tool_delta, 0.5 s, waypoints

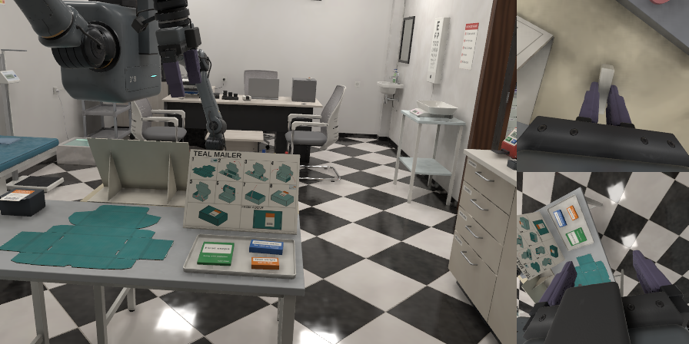R -152 100 984, 17 97 16, -21 19 -96, 94. L -171 653 1900, 0 100 0, 96 0 27, 17. Base. Camera 681, 1 28 96, 100 -4 0

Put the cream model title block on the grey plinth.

L501500471500500533483 B500500500
